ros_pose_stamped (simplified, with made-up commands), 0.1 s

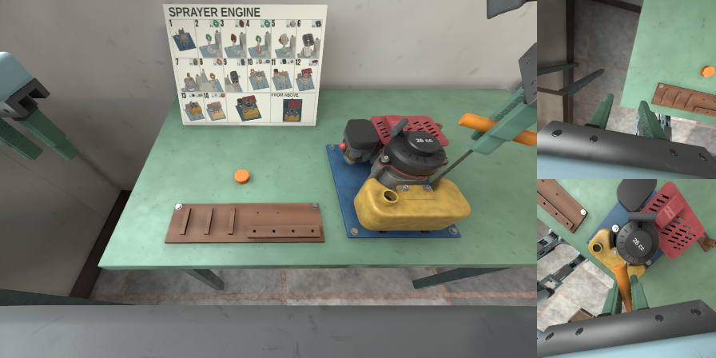R 412 -294 210, 0 0 -100, 84 -54 0, 15. L 414 320 187, 0 1 -100, 0 -100 -1, 44. Base. Head 0 54. Camera 212 0 397, 58 0 -81, 0 -100 0
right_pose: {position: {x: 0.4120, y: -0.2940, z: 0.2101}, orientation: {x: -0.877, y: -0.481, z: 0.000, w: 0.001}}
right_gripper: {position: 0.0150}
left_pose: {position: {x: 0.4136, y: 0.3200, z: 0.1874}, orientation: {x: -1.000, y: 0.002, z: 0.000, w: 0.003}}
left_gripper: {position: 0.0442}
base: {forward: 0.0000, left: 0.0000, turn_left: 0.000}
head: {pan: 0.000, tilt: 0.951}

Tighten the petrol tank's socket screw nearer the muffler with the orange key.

right_pose: {position: {x: 0.4121, y: -0.2940, z: 0.2103}, orientation: {x: -0.740, y: -0.673, z: 0.000, w: 0.001}}
right_gripper: {position: 0.0000}
left_pose: {position: {x: 0.4136, y: 0.3200, z: 0.1875}, orientation: {x: -1.000, y: 0.002, z: 0.000, w: 0.002}}
